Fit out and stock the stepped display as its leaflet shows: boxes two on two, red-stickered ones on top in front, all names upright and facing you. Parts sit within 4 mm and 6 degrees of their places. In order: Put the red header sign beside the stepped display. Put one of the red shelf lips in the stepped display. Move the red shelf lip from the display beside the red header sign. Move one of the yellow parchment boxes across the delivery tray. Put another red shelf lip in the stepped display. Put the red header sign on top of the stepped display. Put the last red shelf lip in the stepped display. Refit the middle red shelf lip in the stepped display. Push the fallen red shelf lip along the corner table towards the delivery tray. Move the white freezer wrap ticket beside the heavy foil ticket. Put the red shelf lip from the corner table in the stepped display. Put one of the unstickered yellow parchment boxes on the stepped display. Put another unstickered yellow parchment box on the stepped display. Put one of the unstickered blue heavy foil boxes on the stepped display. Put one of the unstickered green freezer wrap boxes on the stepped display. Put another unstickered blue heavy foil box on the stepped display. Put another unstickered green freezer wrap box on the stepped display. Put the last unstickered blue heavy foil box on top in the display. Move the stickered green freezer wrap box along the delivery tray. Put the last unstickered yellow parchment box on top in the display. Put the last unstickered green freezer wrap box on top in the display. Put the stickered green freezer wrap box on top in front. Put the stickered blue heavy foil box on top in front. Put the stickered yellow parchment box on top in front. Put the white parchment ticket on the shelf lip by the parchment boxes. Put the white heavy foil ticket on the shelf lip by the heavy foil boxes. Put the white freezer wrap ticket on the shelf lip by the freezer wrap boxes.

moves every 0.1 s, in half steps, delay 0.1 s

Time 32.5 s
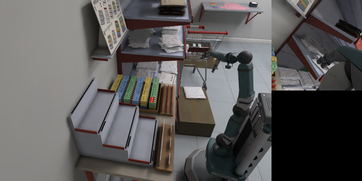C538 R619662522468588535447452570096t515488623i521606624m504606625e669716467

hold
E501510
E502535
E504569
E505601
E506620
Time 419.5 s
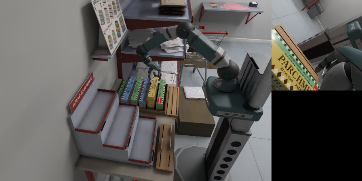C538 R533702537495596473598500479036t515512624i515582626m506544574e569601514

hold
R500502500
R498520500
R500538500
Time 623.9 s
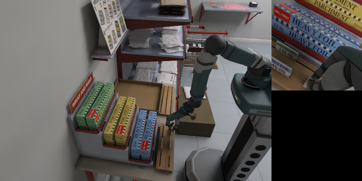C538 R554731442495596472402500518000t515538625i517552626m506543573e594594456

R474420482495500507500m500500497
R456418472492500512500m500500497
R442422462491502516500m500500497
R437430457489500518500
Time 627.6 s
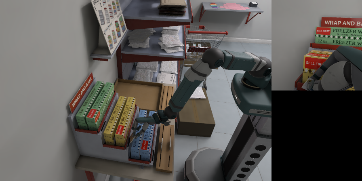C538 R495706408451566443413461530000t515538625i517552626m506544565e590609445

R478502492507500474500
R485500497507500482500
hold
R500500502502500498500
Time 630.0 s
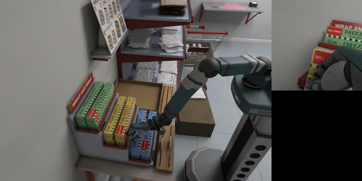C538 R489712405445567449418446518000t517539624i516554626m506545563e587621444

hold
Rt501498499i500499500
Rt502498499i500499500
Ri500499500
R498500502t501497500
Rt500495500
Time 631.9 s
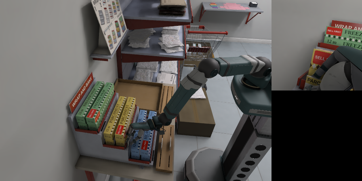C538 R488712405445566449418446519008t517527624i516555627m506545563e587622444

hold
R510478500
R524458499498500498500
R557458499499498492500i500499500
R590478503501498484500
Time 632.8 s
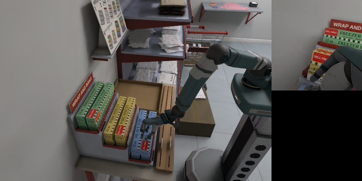C538 R514708408460576449409463518008t517527624i516554626m506545563e595598444

R608532524507502460500
R604538525507502462500
R596550523507502464500
R583558519508500468500
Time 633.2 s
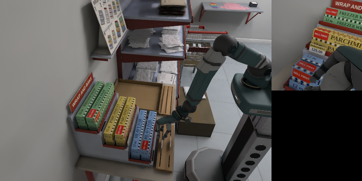C538 R536715413480586453402488518007t516526624i517551626m506545563e599591444

R556560514506500478500
R528552507502500489500
R509532502501500496500
hold
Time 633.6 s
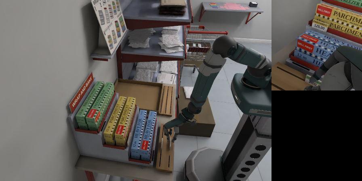C538 R547727416491589456402500518007t516526624i517551626m506545563e597595443

hold
hold
hold
hold
Rt499503500i499513500m500498512
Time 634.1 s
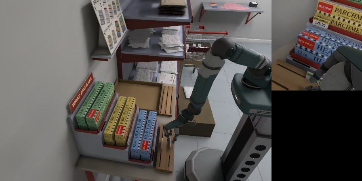C538 R547727416492590456402500518007t516526624i517551626m506545563e597595443

hold
Rt499503500i499509499m500499508
hold
hold
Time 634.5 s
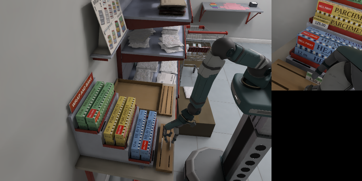C538 R547727416492590456402500518009t515529624i516563625m507543574e597595443

hold
R504508499
R512520500498502500500
R516532499
R512540500498500500500
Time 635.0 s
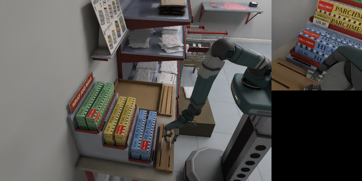C538 R548730416492589456402500519009t515530624i515563625m507543574e595598442

R504538499
R502534500
R502524500
hold
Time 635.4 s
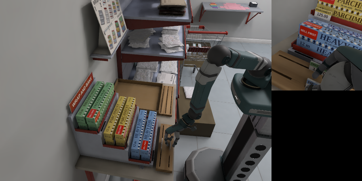C538 R549737415492589455402500518009t515530624i515563625m507543574e593605441

hold
hold
hold
Rt500506500i500495500
hold
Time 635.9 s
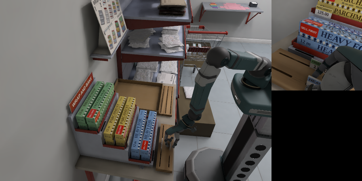C538 R549738415492589455402500518007t515531624i515562626m507543574e593605441

Rt500505500i501495500
Rt500505500i501495500
Rt500504500i501495500
Rt499505500i500495500
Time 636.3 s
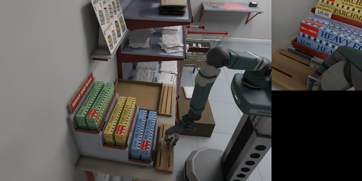C538 R549738415492589455402500518000t516538625i516556626m507543574e593605441

Rt499505500i500495500
Rt500502499i500497499
Rt501506497i501493497m500500498
Rm500500497
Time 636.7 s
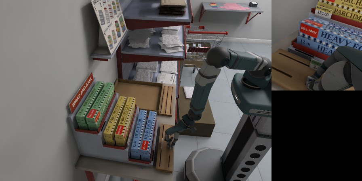C538 R549738415491589455402500518000t515539624i516554626m507543573e593605441

R500498500t501508498i502492498m500500497
R500482500i501492498m500500497
R498462500m500500497
R496436499498500502500m500500497
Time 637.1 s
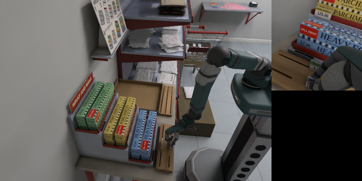C538 R549734415491589455402500518000t515539625i516554626m507543569e594602441

R491420494496500509500
R474420479486502525500m500500497
R454434462477502539500
R444462454472500546500
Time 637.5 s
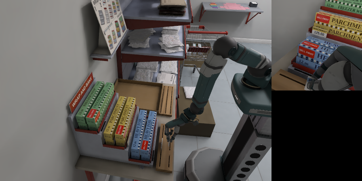C538 R543718411477582448403486520000t515539625i516554626m507543566e598594442

R446492451470500548500m500501499
R455528456471500542500
R465552464473500532500
R476558480483500517500
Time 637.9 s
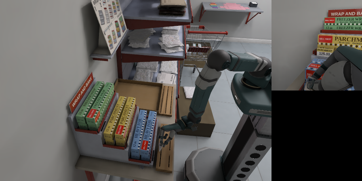C538 R533721402457562434410464525000t515539625i516554626m507544565e592614436

R484548493
R492528501498500502500
hold
hold
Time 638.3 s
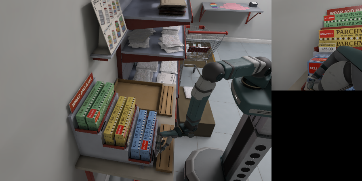C538 R530727401455558432412462526000t515539625i516554626m507544565e590622436

hold
R498510500505498505500
R494518499512496508500
R494520499512498508500
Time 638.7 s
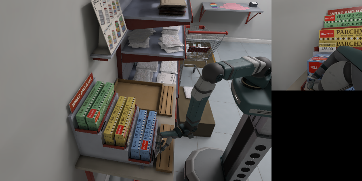C538 R530729401454559434412458524000t515539625i516554626m507544565e590625436

R494518501509498506500
R496514501
R498508500
R500504500
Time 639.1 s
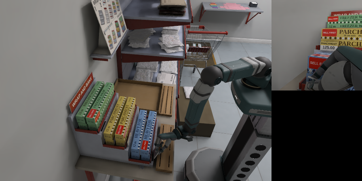C538 R529732401453561436413455521000t515539625i516554626m507544565e589628436

hold
R504500501
R509498502
R509498502
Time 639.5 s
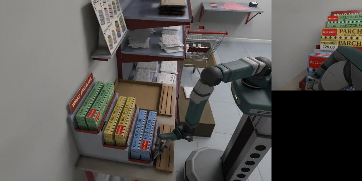C538 R530732401453561436413455521000t515539625i516554626m507544565e589628435

R506498501
R502502500
R498502500500500498500
R492502500501502494500
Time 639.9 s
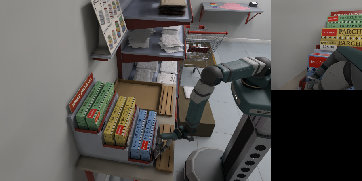C538 R530732401453561436413455521000t515539625i516554626m507544565e589628435

R485500499502502487500
R481500497506502478500
R482498499511500473500
R488498502511500482500
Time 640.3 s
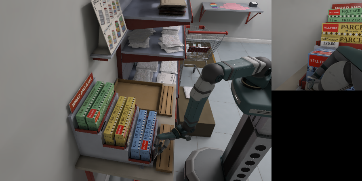C538 R527733400461569439408466520000t516539625i516554626m507544565e590622436

hold
R498500502502500498500
hold
hold
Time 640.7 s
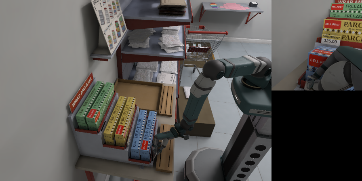C538 R527732401464572441407469520000t516539625i516554626m507544565e590620436

R495508497501498504500m500500499
R493514493504496509500t500509497i502491497
R491512496509494517500
R490506502514494522500t499509497m500501499
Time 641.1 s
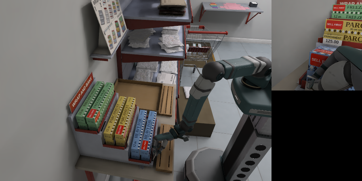C538 R525734400461571442409463516000t517539625i517554626m507544564e590623436

R493504505514494522500
R497504505512494520500
R498506502507496517500
R498508498501498514500
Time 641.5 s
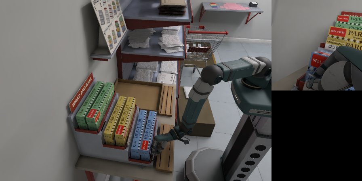C538 R524734400453570446414449509000t518540625i517554626m507545563e589627436

R495512495498498513500t497508497i501490496
R493512493498498513500
R493514495498498513500
R493514497498500511500
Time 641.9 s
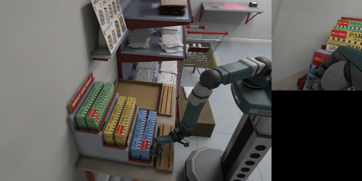C538 R523737399448566445418443509000t518539624i516555626m507545563e589634435

R496512499500500508500
R496510501t496507497m500500499
R498504502500500500500
R498500502499500496500
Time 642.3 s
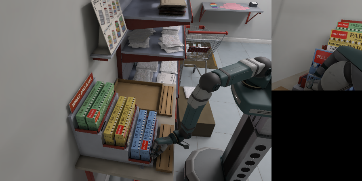C538 R523738399447564445420441508000t518539624i516555626m507545563e589636435

hold
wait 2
Rt501498500i500499500
Rt501498499i500499500
Rt502498499i500499500
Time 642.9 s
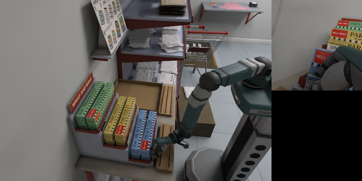C538 R523738399448565445419442509000t519537624i516556626m507545562e589636435

Rt501498499
Rt500495500
Rt500493501
Rt499493501
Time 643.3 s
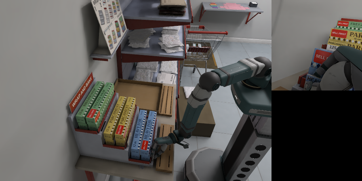C538 R522738399447565445419442509003t519532623i516555626m507545562e589636435

Rt498496501
hold
hold
R504480499
R506462501500500498500
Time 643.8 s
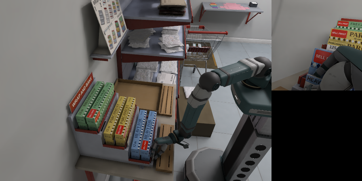C538 R523738399447565445419442509007t517528624i516555626m507545562e589634435

R518452509506500487500
R530456521513500473500
R530462529522502463500t499499500
R521470535525502459500
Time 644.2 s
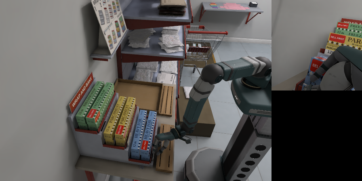C538 R527729402456574449413452506007t517528624i516554626m507545562e591616437

R513474538526502454500t499498500
R511478539526502454500
R513482536524500455500
R510490533523500459500
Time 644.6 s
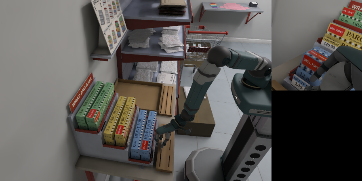C538 R531725410481592464402480501009t516526624i516554626m507545562e595599442

R507504525517498470500
R503518516511498482500
R501516508504500491500
R501508504
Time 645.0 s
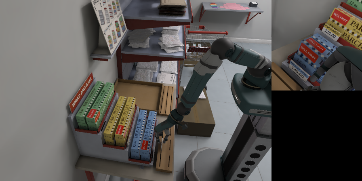C538 R533727414499597474400499499009t516526624i516554626m507545562e596597444

hold
hold
Rt499504500i499508500m500498509
Ri499510500
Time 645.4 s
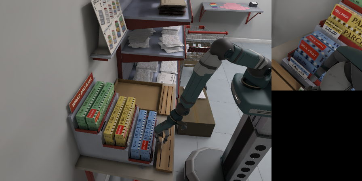C538 R534727415500597474400500499009t516526624i516555626m507545563e596597444

Rt499503500i499508499
hold
Rm500500502
hold
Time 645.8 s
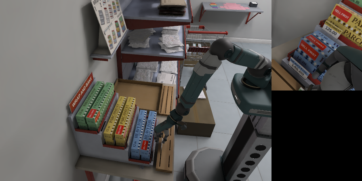C538 R533727415500597474400500499009t515530624i515563625m507543572e596597444

R502502500m499500502
R510512498
R516524497m500500501
R514534497498500500500
R510538498
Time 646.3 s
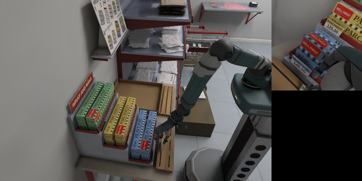C538 R536731414500596474400500499009t515530624i515564625m506543574e594600443

R504538499
R502530500
R500516500
hold
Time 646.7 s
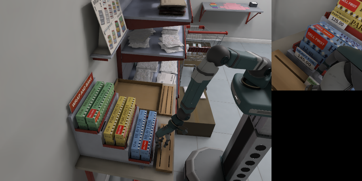C538 R536738414500596473400500499009t515530624i515564625m507543574e592605442

hold
hold
Rt500505500i500496500
hold
Rt500505500i501496500
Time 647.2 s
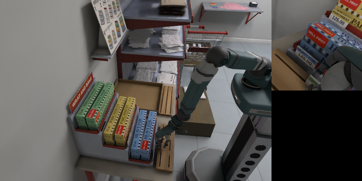C538 R536738414500596473400499499004t515533625i515561625m507543574e592605442

Rt500505500i501495500
Rt500505500
Rt500505500i500495500
Rt500505500i500495500
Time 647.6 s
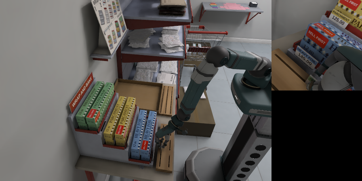C538 R536738414500596473400499499000t515538625i516556626m507543574e592605442

Rt500501500i500498500
Rt500505498i501496498m500500499
Rt500507497i501494497m500500497
R500492500
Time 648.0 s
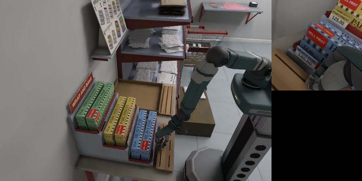C538 R536738414500596473400500499000t516540624i516555625m507543573e592605442

R500472500t500508498i501493498m500500497
R500446500m500500497
R498422498498502498500t500507498m500500497
R489404496494506499500
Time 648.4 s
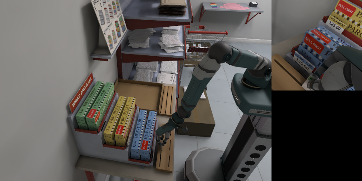C538 R536728414500596473400500500000t515541624i516555626m507543569e596597443

R478394492490510502500i501492498m500500497
R468392490489512504500
R457392488487512507500
R445398488487512509500t502507498m500501498
